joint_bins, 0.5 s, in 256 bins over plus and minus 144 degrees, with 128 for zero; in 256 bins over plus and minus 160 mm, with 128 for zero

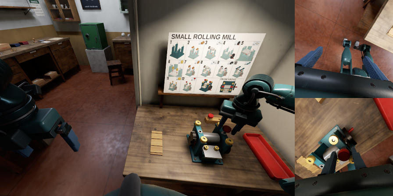R joints 56 83 -56 120 -93 92 75, 357 -374 167, 0 0 -100, -63 -78 0, 39. L joints 142 61 -124 138 -64 82 -112, 290 221 270, -1 0 -100, 0 -100 0, 110. Torso joints 431. Base. Camera 115 -10 552, 78 -9 -61, -12 -99 0

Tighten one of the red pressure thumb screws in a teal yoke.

127 128 129 128 128 128 76 91 128 128 128 128 128 128 128 255 128 128 128 128
